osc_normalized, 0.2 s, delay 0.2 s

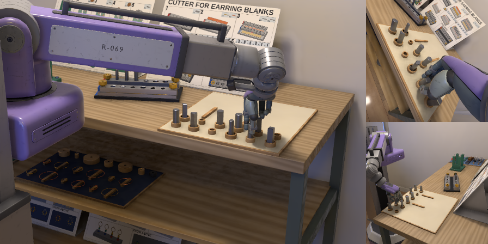R 493 -370 48, 0 0 -100, 86 50 0, 18, tips 15 32 123, 24 64 123, 6 65 123, -9 31 78, -18 32 70. Base. Camera -864 -854 626, 83 42 -37, 45 -89 1

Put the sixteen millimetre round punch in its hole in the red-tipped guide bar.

[0.000, 0.000, 0.000, 0.000, 0.000, 0.000, 0.80, 0.000, -0.025, -0.002, 0.000, 0.000, 0.000, 0.000, 0.012, -0.002, 0.000, 0.000, 0.000, 0.000, 0.000, 0.000, 0.000, 0.000, 0.000]
